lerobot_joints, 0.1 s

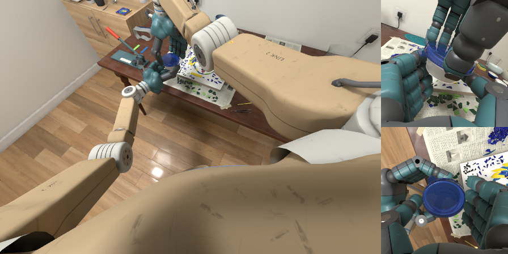R joints 75 6 34 14 -104 75, 712 -109 188, 0 0 -100, 50 -86 0, 86, tips 0 -59 180, 43 53 183, 14 53 183, -14 53 183, -43 53 183. L joints 35 -4 51 96 -48 14, 701 -108 124, 50 -87 1, -79 -45 41, 55, tips 0 43 180, 43 -38 184, 14 -38 184, -14 -38 184, -43 -38 184. Torso joints 485. Camera 90 -20 612, 42 -14 -90, -31 -95 0
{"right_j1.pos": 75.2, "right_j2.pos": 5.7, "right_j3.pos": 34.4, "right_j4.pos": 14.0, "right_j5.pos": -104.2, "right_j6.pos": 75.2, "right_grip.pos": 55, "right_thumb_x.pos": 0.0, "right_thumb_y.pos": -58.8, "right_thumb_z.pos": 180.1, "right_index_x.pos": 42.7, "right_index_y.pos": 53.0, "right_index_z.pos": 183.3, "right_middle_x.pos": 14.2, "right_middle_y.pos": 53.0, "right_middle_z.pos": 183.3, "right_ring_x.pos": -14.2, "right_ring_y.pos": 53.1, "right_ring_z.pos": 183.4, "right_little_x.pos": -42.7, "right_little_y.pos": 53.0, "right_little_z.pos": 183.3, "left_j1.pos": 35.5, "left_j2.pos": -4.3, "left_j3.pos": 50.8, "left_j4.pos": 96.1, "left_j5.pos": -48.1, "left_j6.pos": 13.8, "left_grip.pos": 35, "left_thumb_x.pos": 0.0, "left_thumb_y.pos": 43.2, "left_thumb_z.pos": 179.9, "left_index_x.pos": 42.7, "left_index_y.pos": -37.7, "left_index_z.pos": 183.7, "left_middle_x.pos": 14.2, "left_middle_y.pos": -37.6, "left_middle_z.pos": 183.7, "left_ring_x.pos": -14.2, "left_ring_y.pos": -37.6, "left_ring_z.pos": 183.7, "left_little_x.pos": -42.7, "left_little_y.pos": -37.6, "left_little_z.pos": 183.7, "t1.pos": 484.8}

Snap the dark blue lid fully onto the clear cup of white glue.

{"right_j1.pos": 74.8, "right_j2.pos": 5.6, "right_j3.pos": 34.5, "right_j4.pos": 13.8, "right_j5.pos": -103.7, "right_j6.pos": 75.1, "right_grip.pos": 46, "right_thumb_x.pos": 0.0, "right_thumb_y.pos": -48.4, "right_thumb_z.pos": 179.9, "right_index_x.pos": 42.7, "right_index_y.pos": 48.9, "right_index_z.pos": 183.0, "right_middle_x.pos": 14.2, "right_middle_y.pos": 47.2, "right_middle_z.pos": 183.3, "right_ring_x.pos": -14.2, "right_ring_y.pos": 48.2, "right_ring_z.pos": 183.3, "right_little_x.pos": -42.7, "right_little_y.pos": 48.9, "right_little_z.pos": 183.0, "left_j1.pos": 35.5, "left_j2.pos": -4.3, "left_j3.pos": 50.8, "left_j4.pos": 96.1, "left_j5.pos": -48.1, "left_j6.pos": 13.8, "left_grip.pos": 26, "left_thumb_x.pos": 0.0, "left_thumb_y.pos": 28.2, "left_thumb_z.pos": 177.1, "left_index_x.pos": 42.7, "left_index_y.pos": -30.0, "left_index_z.pos": 180.8, "left_middle_x.pos": 14.2, "left_middle_y.pos": -30.7, "left_middle_z.pos": 182.6, "left_ring_x.pos": -14.2, "left_ring_y.pos": -30.7, "left_ring_z.pos": 182.6, "left_little_x.pos": -42.7, "left_little_y.pos": -30.7, "left_little_z.pos": 182.6, "t1.pos": 484.8}
